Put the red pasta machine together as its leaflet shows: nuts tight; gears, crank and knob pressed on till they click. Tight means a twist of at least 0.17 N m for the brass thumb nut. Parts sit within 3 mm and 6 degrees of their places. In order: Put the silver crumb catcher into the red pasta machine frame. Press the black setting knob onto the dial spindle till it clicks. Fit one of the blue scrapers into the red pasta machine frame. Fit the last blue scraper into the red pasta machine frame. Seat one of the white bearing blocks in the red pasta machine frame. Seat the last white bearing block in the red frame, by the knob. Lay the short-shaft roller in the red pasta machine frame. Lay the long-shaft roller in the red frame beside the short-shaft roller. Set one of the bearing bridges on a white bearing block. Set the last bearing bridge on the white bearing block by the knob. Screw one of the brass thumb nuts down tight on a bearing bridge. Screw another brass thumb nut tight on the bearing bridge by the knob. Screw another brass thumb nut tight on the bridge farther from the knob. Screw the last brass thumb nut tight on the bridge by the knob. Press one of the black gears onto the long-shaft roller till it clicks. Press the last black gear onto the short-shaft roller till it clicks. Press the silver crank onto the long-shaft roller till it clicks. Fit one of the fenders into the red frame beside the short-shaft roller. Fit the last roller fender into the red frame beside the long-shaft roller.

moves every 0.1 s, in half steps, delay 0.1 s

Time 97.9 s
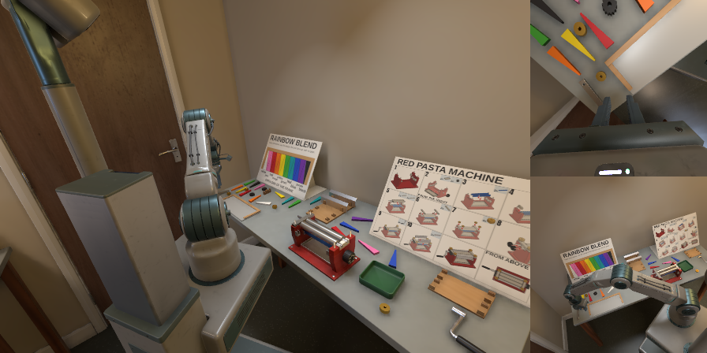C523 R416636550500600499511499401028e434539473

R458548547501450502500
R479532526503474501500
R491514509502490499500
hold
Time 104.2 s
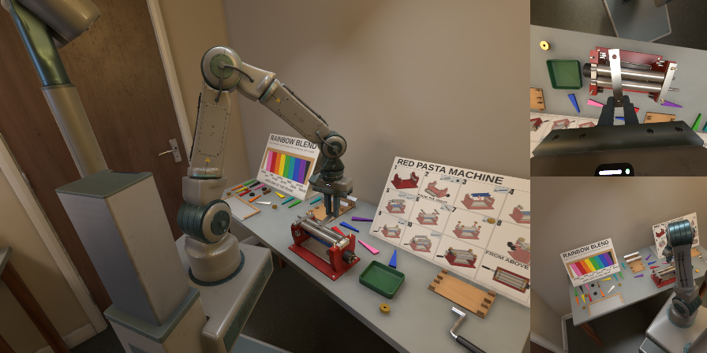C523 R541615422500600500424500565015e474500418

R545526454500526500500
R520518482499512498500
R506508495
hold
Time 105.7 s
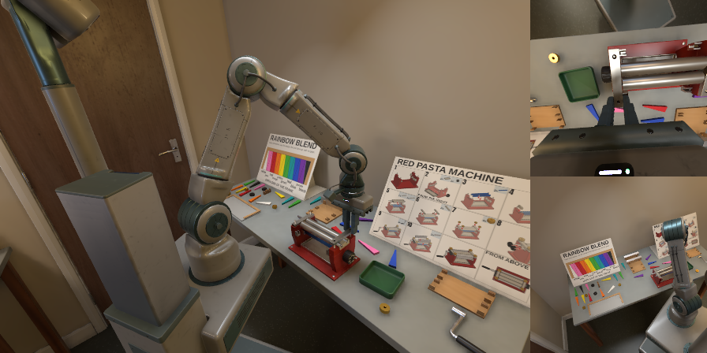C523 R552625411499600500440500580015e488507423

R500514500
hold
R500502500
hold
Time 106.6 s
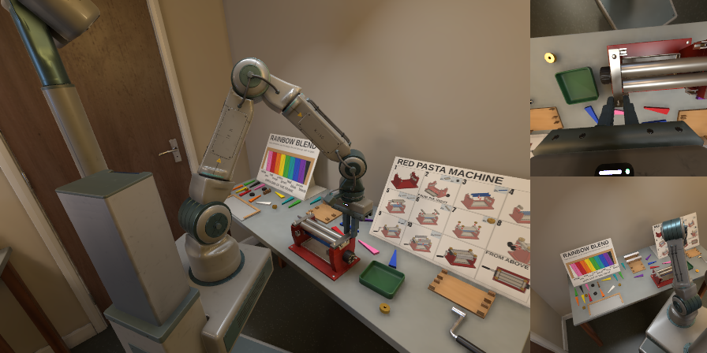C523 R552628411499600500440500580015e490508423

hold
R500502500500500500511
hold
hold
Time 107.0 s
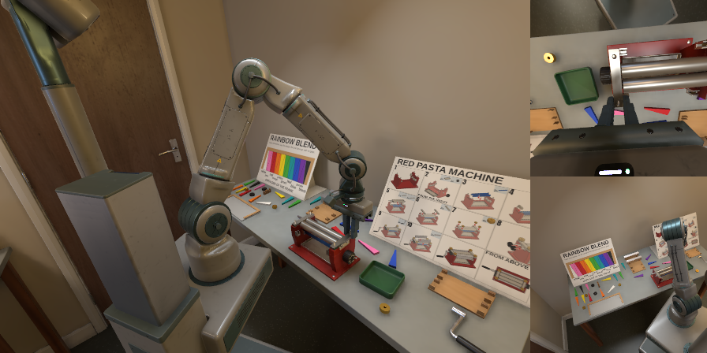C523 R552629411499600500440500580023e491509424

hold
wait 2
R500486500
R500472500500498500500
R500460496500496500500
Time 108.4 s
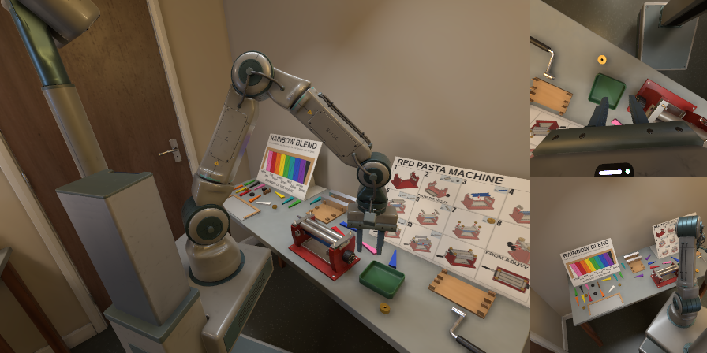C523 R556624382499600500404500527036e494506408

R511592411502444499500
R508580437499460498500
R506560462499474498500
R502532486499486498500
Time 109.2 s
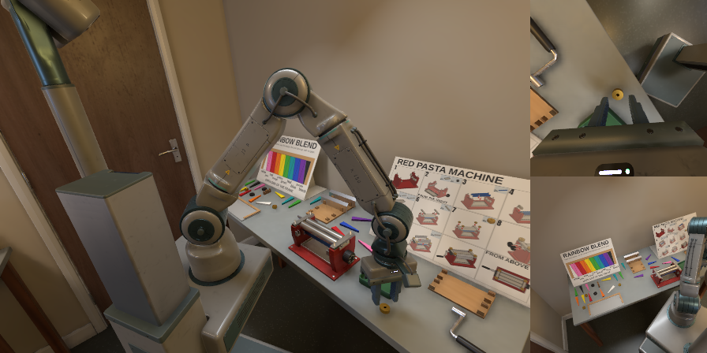C523 R559644364500600500401500488036e512517393

R499506498
R501516497
R503530496
R504538498
R502532499
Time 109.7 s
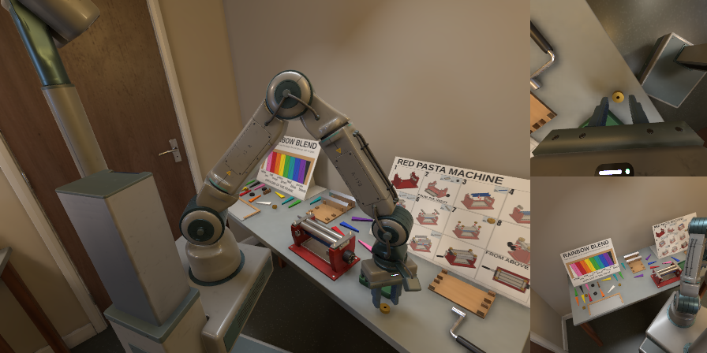C523 R559648364500600500401500488036e514519392

R502520499
R500510500
hold
hold
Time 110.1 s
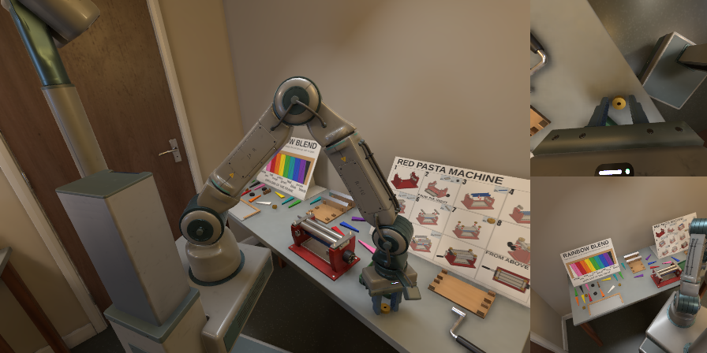C523 R560652364500600500401500488036e517522391

hold
hold
R500500500500500500464
hold
hold
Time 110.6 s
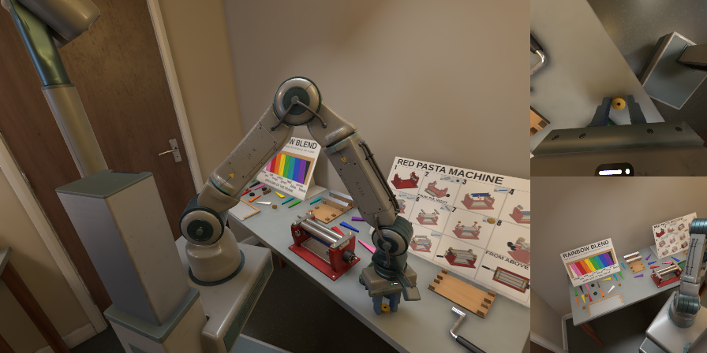C523 R559653364500600500401500488023e517522391

hold
R500492500
R500476500
R497460504500498500500
R494450510500496500500
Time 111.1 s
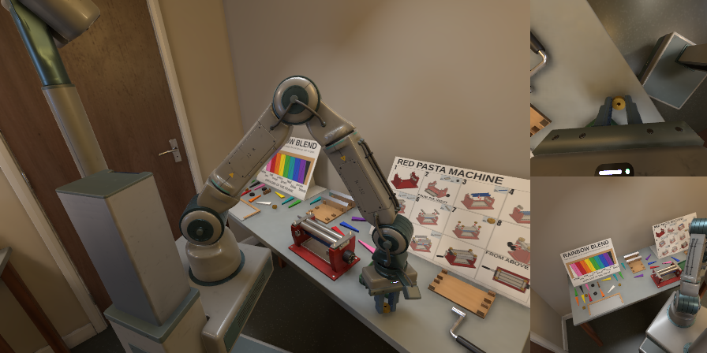C523 R560651364500600500401500488022e516521391

R483436526500486500500
R466414549500472500500
R450404572500458500500e400430536
R437410592501448502500
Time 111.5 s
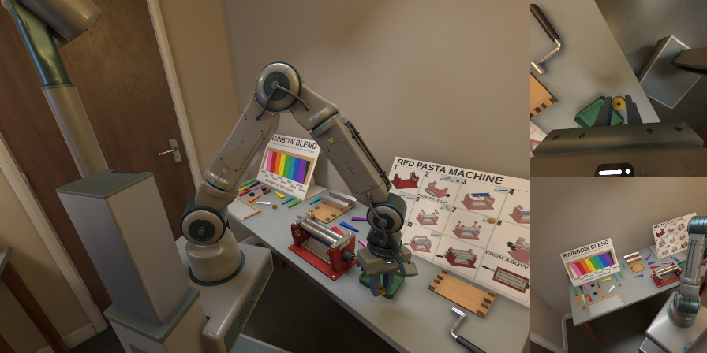C523 R556638369501600500402501478022e505512395

R431424601501442502500
R425436609501438502500
R421446613501436502500
R422456615499434503500
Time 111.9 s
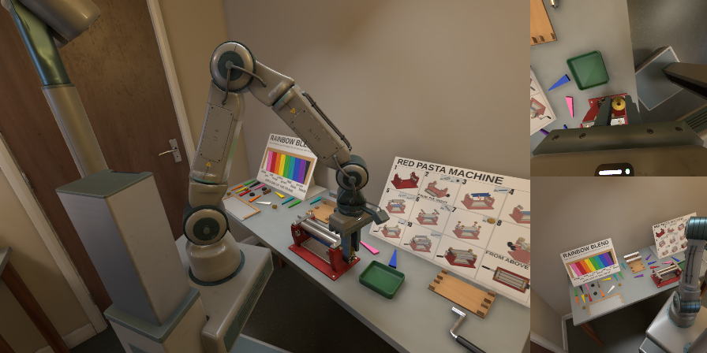C523 R542621389501600500418501442022e482499399

R421464617500432500500
R419474618500430500500
R419488618501432502500
R422506617501434502500
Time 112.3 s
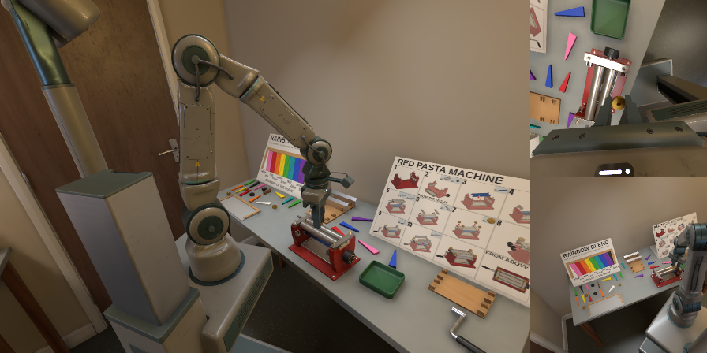C523 R526613412501600500454500411022e463494398

R434522598501444502500
R455534568503462501500
R476534538503480501500
R492520515501492502500
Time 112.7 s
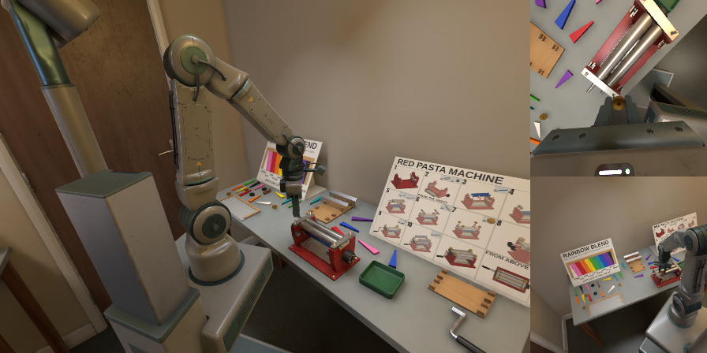C523 R513616430501600499489499401022e460494400

R497506504
R500500500
hold
hold
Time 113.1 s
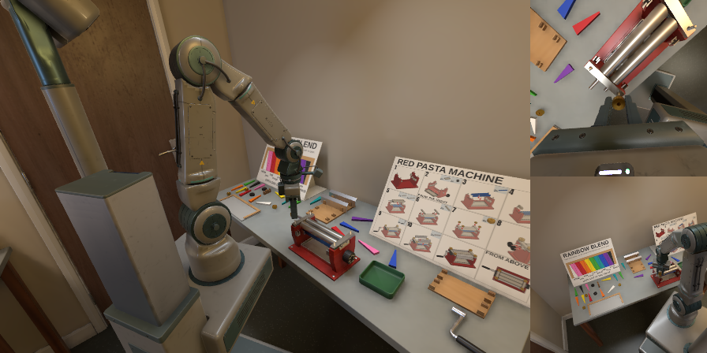C523 R511619433500600500494500400022e462494402

hold
hold
R502504499
R503508501
R504516500501500497500
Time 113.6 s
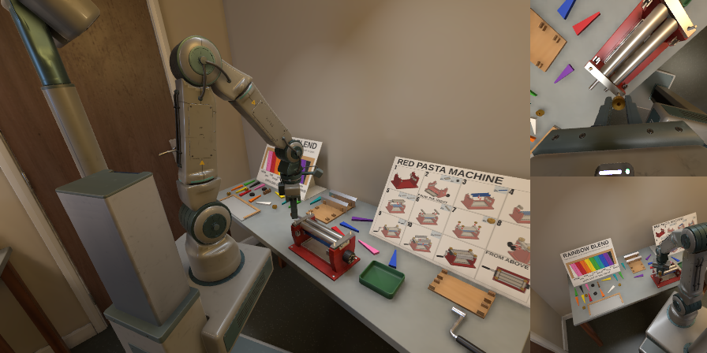C523 R511620433500600500494500400022e462494402

R504522500
R502520499
R500514500
hold
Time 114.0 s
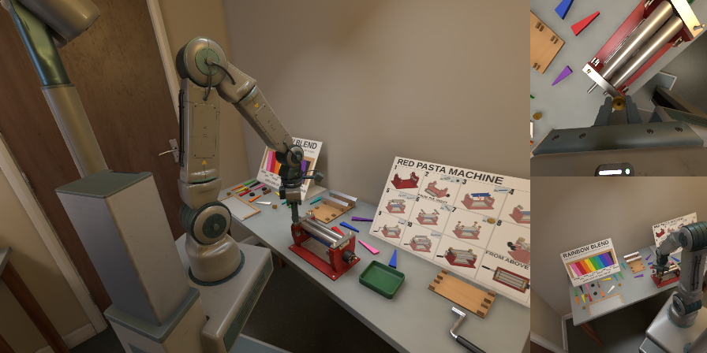C523 R512623433501600500494500400022e465495404

hold
hold
R503502501
R503506501
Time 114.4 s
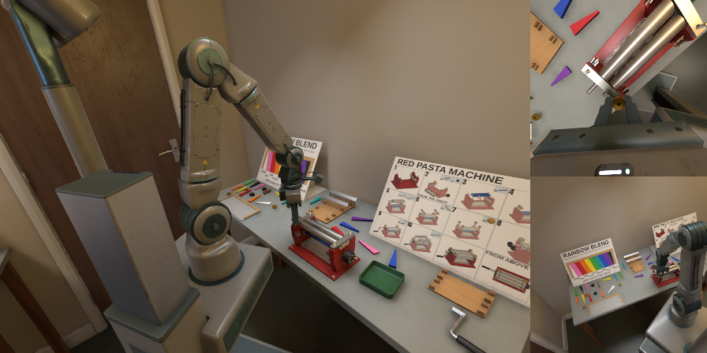C523 R512624433501600500494500400022e466495405

R503508501
R503508501500506500500
R503504501500546500500
R503504501500592500500
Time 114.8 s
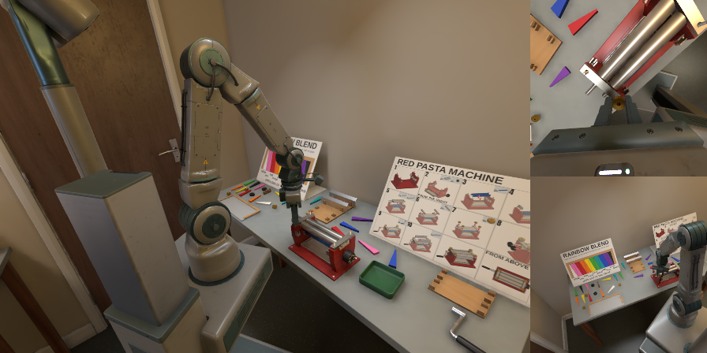C523 R511625433501600500493500400022e467496406

R503504501499618498500
R503504501499624498500
R504504503499626498500
R504504503499626498500
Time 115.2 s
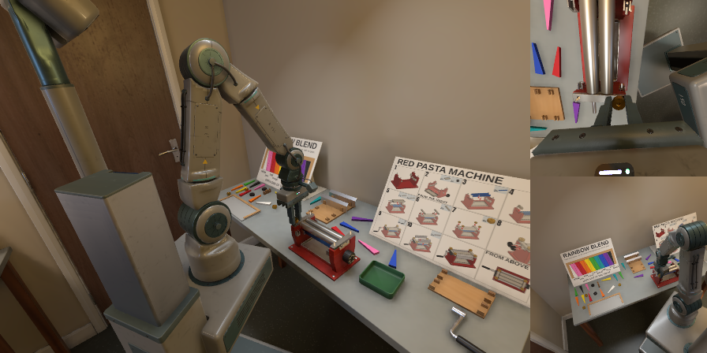C523 R511625433500600500422500438022e466496407

R504504505499624498500
R504504505499624498500
R506504504501624497500
R507504506501626497500
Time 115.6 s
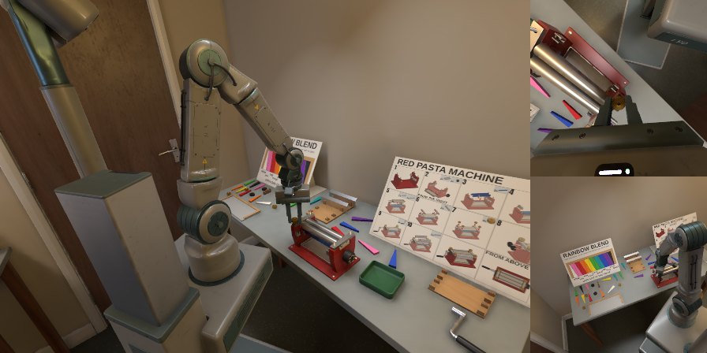C523 R511625433500600498402500520022e466496408

R507504506501626497500
R509504505499624498500
R509504505499624498500
R511504504500626496500
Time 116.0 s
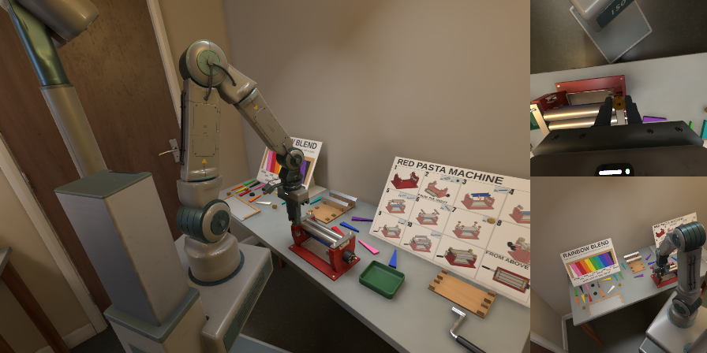C523 R510625433498600499452500587022e465496410

R510504502500626496500
R510504502500624496500e492504521
R510504502499624498500e493504523
R509504500499624498500
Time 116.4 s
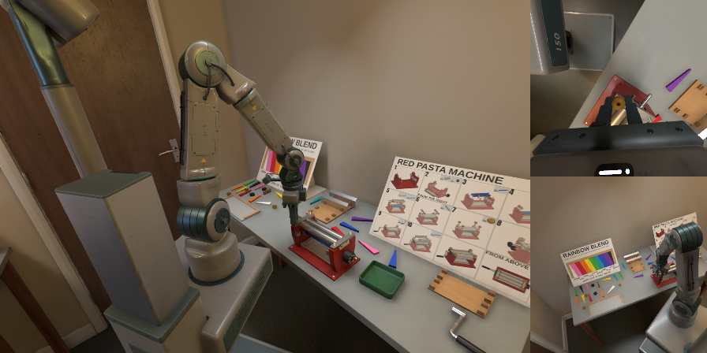C523 R510625433498600500535500594022e464496412

R509504500499626498500
R509504500498626496500
R508504498496624497500
R508504498499624498500
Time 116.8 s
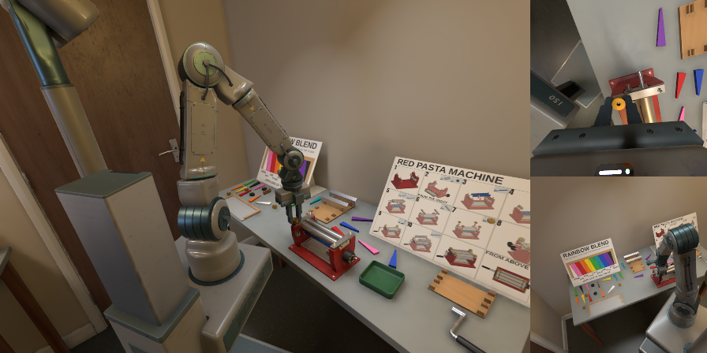C523 R511625434499600501594501533022e462497415

R508504498499624498500
R506502499499618498500
R506502499497578499500
hold
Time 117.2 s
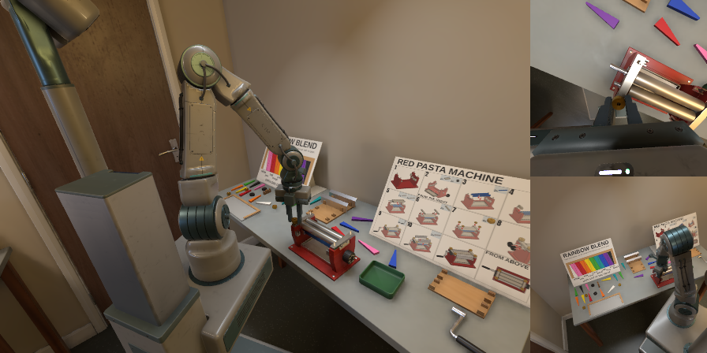C523 R511625434499600501588501453022e459497419

R504502498499506498500
hold
hold
R504502498499450498510
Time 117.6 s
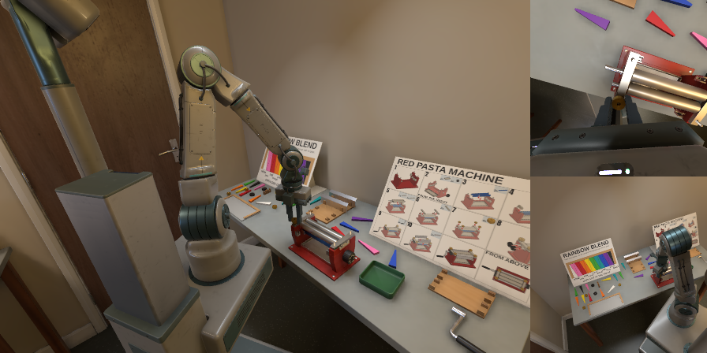C523 R511625433500600501586501448022e459498420

R504504498500400500500
R502502499500374500500
R500500500502374499500
R498500501502372499500
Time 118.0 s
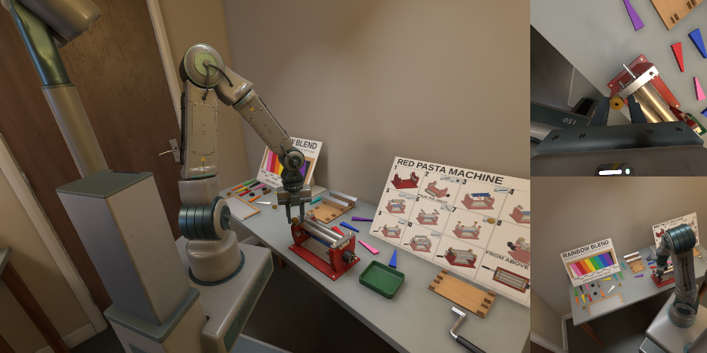C523 R512626433500600500599500512032e461497418

R500500500500372500500
R500500500500372500500
R500500500501374502500
R502500499501374502500
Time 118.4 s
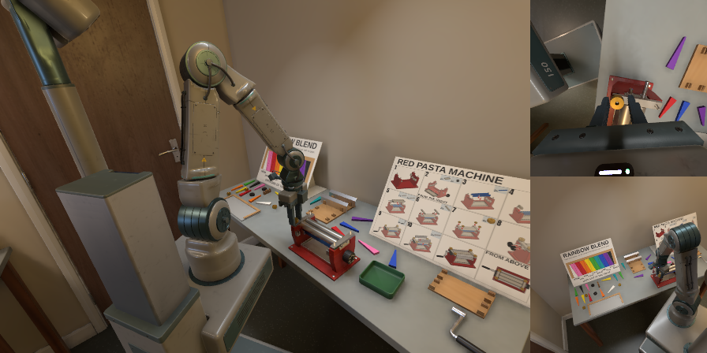C523 R511626433500600500552500585032e463496413

R502500499500372500500
R500500500500372500500
R500500500500372500500
R502500499500374500500
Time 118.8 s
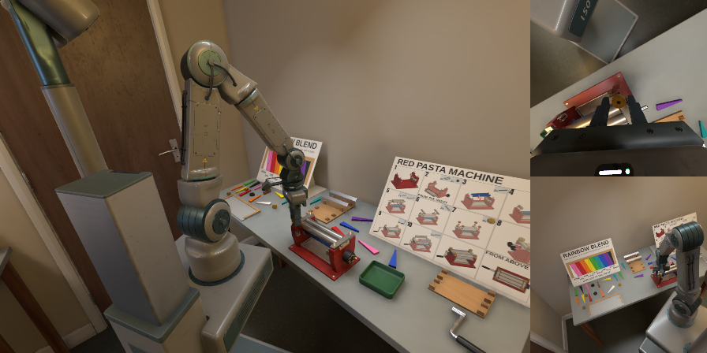C523 R511626433499600499466500594032e465496411

R502500499500374500500
R499500498501374502500
R500500500501372502500
R500500500500372500500
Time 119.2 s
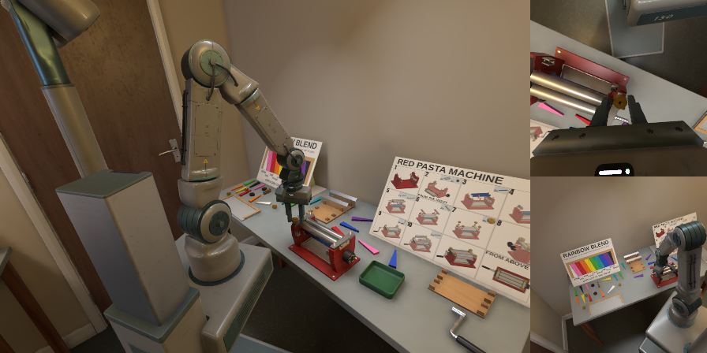C523 R512626433500600499405500532032e466496409

R500500500500372500500
R500500500500372500500
R500500500501374502500
R500500500500374500500
